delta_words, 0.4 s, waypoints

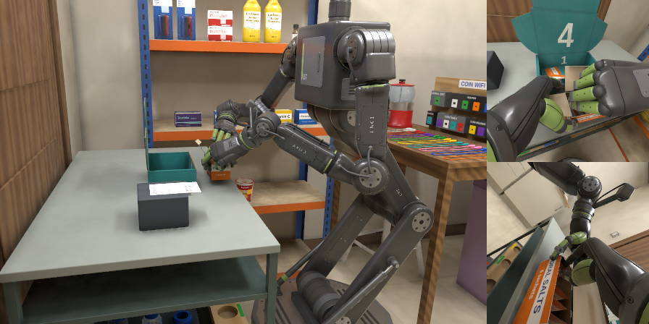R -62 299 1161, -29 82 -49, 30 -41 -86, 0, tips 15 36 124, 16 56 126, 6 43 74, -10 40 66, -21 39 60. L -64 312 1143, -14 75 65, 97 -4 25, 54, tips 12 -12 124, 23 -81 126, 6 -81 126, -10 -43 56, -22 -42 51. Base. Camera 372, 0 26 97, 100 -2 0

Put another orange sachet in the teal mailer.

R down 6 tipaway 1t500500500i499504501m500500500r500500500l500500500 L up 5 away 2 tipaway 1 tipleft 1 close 15t508482498i501508499m500511497r500500500l501501501 B500500500
